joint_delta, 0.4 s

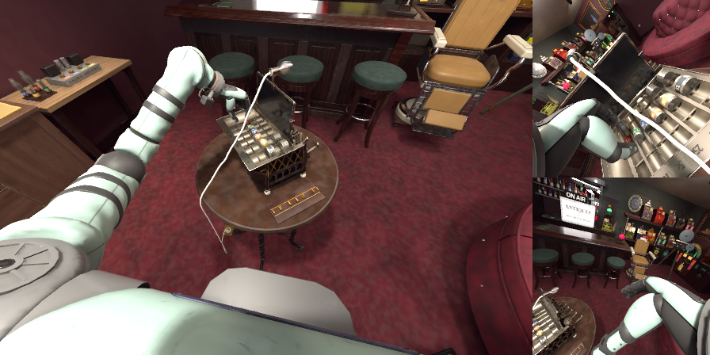R joints 153 74 -81 99 -115 129 -122, 306 -151 667, 27 40 -87, 82 -57 0, 81, tips 13 -10 103, 18 89 104, 3 90 105. L joints 51 39 -16 85 97 -98 12, 564 192 233, 5 -6 -100, -65 75 -8, 13, tips 13 -22 104, 13 -57 105, 6 -38 52. Torso joints 412. Base. Head 11 52. Camera 71 14 587, 60 12 -79, 19 -98 0

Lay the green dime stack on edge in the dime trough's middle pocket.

R498501500501500498501500 L434568504740516463688504t499503500i499497500m500501508 B500500500
